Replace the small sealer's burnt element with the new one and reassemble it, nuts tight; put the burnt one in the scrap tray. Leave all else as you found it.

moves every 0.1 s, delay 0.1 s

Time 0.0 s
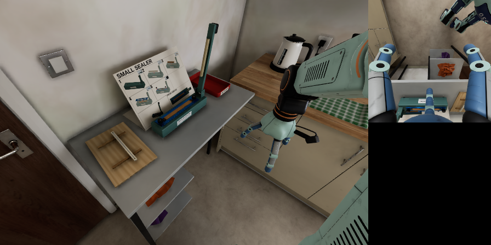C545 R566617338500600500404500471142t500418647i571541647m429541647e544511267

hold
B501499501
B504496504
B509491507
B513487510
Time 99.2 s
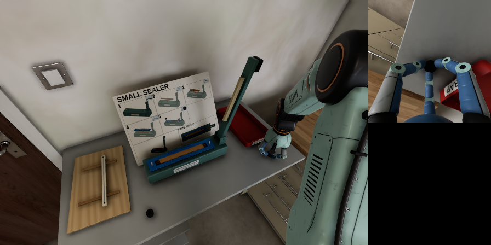C545 R593656359510599499459505591020t500483646i518510644m486507646e561530307

Rt500498500i502501500m498501500
Rt500496500i504502500m497502500
Rt500495499i504502500m496502499
Rt500495500m496502500
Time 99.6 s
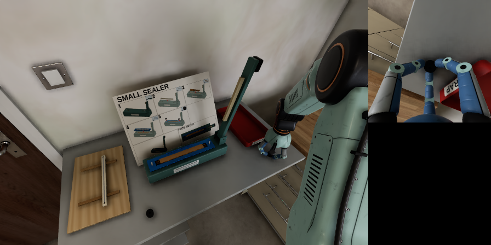C545 R593656359511599499459505591024t500480646i519511644m484509646e561530307

Ri501501501m495503500
Rt500498501i500500502m496503501
R499495500t500488500i509506502m488507500
R497486500500499500500t500482500i514509501m484510500
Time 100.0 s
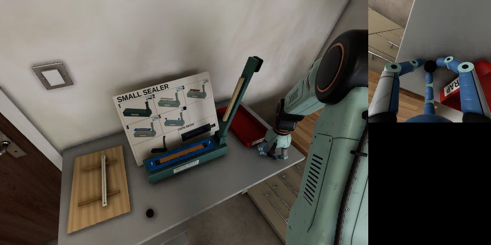C545 R593656359511599499459505591033t500475646i522512645m479511646e561530307

R491479497499495500500i513508501
R479479493499490499500
R469481490498486499500
R464484487498483499500
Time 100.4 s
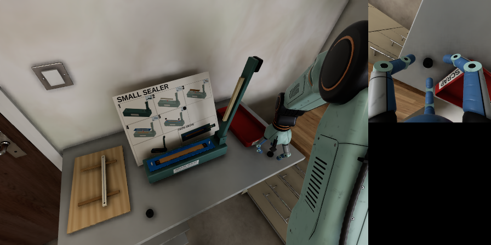C545 R588648358511599499452506587067t500458646i535521647m464521646e557525301

R463485485498483500500
R462486482498483500500
R461487480498482499500
R461486480497482499500
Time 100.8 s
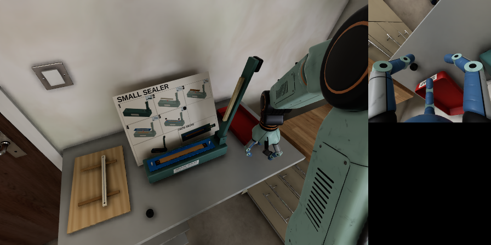C545 R572641351513599500431509572069t500457646i536521647m463521646e549519291

R462486482497483500500
R462487485498483500500
R460487488498483500500
R460487492497483500500
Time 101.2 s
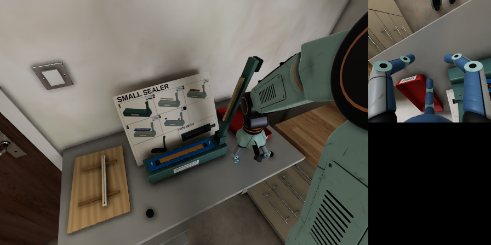C545 R555635343515599501415512550069t500457646i536521647m463521646e543514280

R460488497497483500500
R459488502498483500500
R458488507498483500500
R457488511498483500500
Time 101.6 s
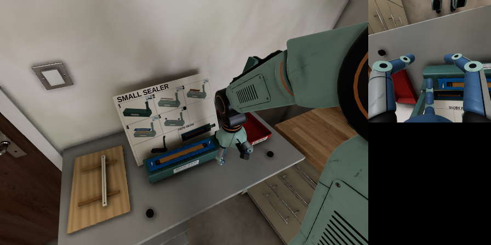C545 R537630342516599502405515526069t500457646i536521647m463521646e540513275

R456488513498482500500
R456488515498482500500
R458489516498483500500
R461490516498484500500
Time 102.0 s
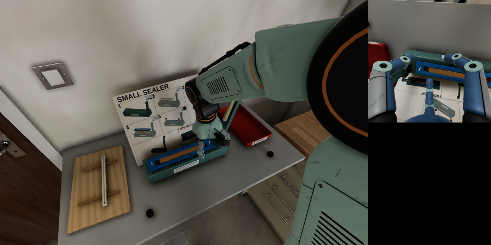C545 R520625346516599503401516502069t500457646i536521647m463521646e535514279

R466493513498486500500
R479501508499492500500
R491506503500497501500
R497505502500498501500
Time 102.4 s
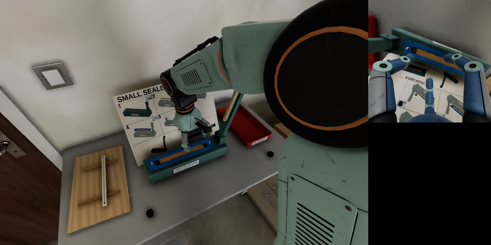C545 R504622353517598503404517479069t500457646i536521647m463521646e530517285

R499502501
R499501500
hold
hold
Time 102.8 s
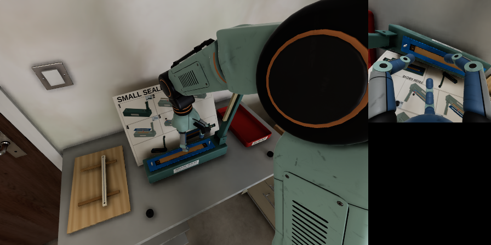C545 R503623353516599504404517477069t500457646i536521647m463521646e529518286

hold
hold
R500509500
R500519499
R499527500
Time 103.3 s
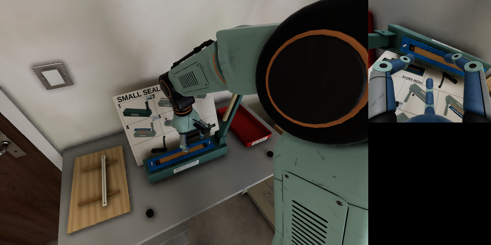C545 R503625353516599504404516478069t500457646i536521647m463521646e529518286

R499529500500499500500
R500525499
R500518499
R500510500
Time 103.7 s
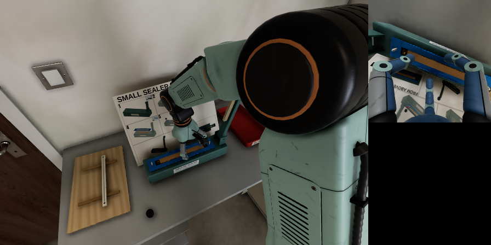C545 R503636353516599504404517477069t500457646i536521647m463521646e526521291

hold
R500500500
hold
hold
R500502500
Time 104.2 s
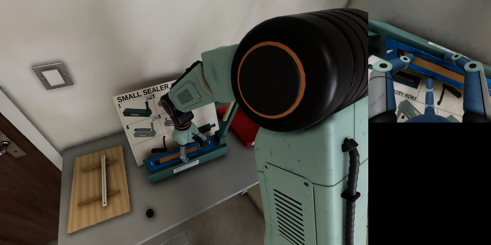C545 R503639353516599504404516477069t500457646i536521647m463521646e525522293

R500503500
R500504500
R500504500
R500500500
